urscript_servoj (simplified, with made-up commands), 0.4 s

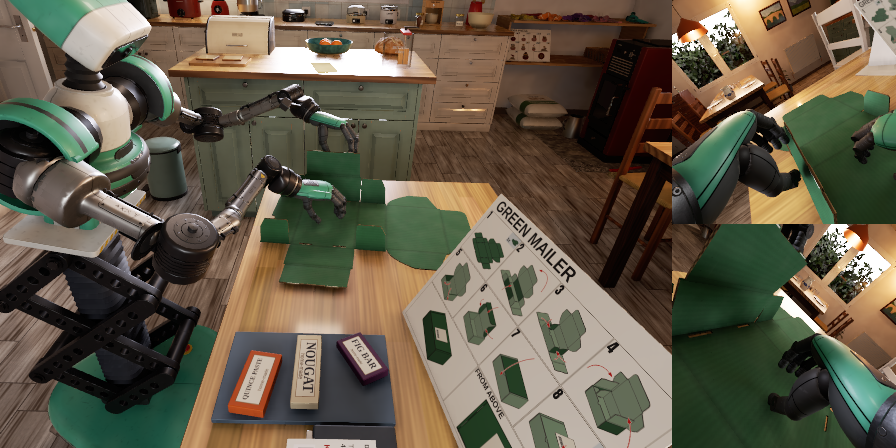R joints 74 17 -83 98 14 -67 70, 559 106 826, 29 11 -95, 90 31 31, 39, tips 16 20 124, 21 74 125, 4 75 125, -12 75 122, -28 77 109. L joints 36 52 -13 111 59 -58 18, 593 238 941, 27 -31 -91, -92 19 -34, 40, tips 16 -20 124, 21 -74 125, 4 -74 125, -12 -75 122, -27 -77 109. Torso joints 191. Base. Camera 570 -871 1400, 1 85 -52, 100 0 3
right: servoj([1.2985, 0.2956, -1.4464, 1.7080, 0.2517, -1.1654, 1.2165])
right: rq_move(151)
right: set_thumb([0.016, 0.020, 0.124])
right: set_index([0.021, 0.074, 0.125])
right: set_middle([0.004, 0.075, 0.125])
right: set_ring([-0.012, 0.075, 0.122])
right: set_little([-0.028, 0.077, 0.109])
left: servoj([0.6334, 0.9085, -0.2292, 1.9413, 1.0309, -1.0052, 0.3204])
left: rq_move(150)
left: set_thumb([0.016, -0.020, 0.124])
left: set_index([0.021, -0.074, 0.125])
left: set_middle([0.004, -0.074, 0.125])
left: set_ring([-0.012, -0.075, 0.122])
left: set_little([-0.027, -0.077, 0.109])
set_torso([0.191])
set_base([0.000, 0.000, 0.0000])

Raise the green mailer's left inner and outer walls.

right: servoj([1.2878, 0.5227, -1.3461, 1.9601, 0.2945, -1.2385, 1.3214])
right: rq_move(136)
right: set_thumb([0.015, 0.017, 0.124])
left: servoj([0.8888, 0.8507, -0.3510, 1.9779, 1.0411, -1.1840, 0.2820])
left: set_thumb([0.015, -0.019, 0.124])
set_torso([0.189])
set_base([0.000, 0.000, 0.0002])
